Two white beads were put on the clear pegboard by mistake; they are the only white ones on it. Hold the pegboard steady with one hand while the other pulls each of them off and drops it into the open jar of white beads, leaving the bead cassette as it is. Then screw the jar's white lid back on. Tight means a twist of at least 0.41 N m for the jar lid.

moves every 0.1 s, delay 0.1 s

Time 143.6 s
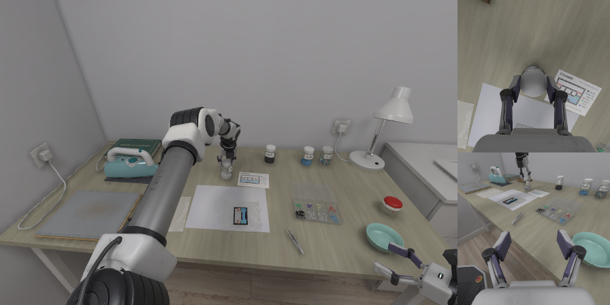C533 R606638334441524577580501560084e602565254 L497645455492594533597500523052e477558370

L500495497
L501485493
L502474489500500500510
L503465484
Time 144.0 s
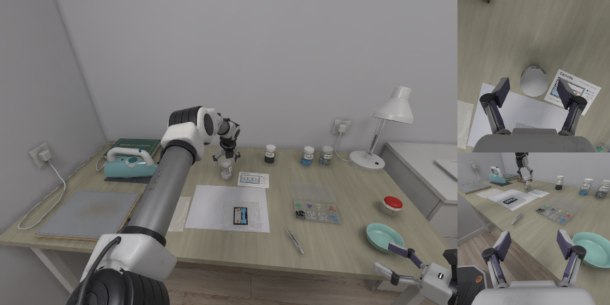C533 R606638334441524577580501560084e602565254 L497644455493594533597499523086e476557370

L502463479
L501463474
L500464469
L500464465
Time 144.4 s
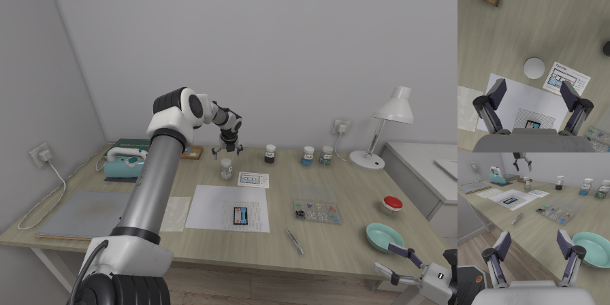C533 R606638334441524577580501560084e602565254 L498631448493594533597499523096e469545367

L500464463
L500464463
L499466465
L499477475
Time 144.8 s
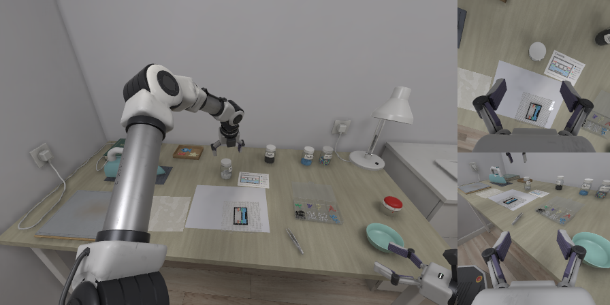C533 R606638334441524577580501560084e602565254 L499618436493594534597499523096e458532361

L499489487
hold
hold
hold
